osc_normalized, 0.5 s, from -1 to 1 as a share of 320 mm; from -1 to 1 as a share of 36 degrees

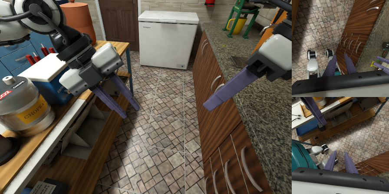R 356 -195 298, 11 36 -93, 66 -72 -20, 33. L 388 20 254, -11 -48 -87, 25 -86 44, 33. Base. Head -5 44. Camera 150 -7 527, 72 -6 -69, -9 -100 0

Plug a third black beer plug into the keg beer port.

[0.001, 0.003, 0.000, 0.000, 0.000, 0.000, 0.49, 0.000, 0.000, 0.000, 0.000, 0.000, 0.000, 0.49, 0.023, 0.000, 0.119, 0.000, 0.000]
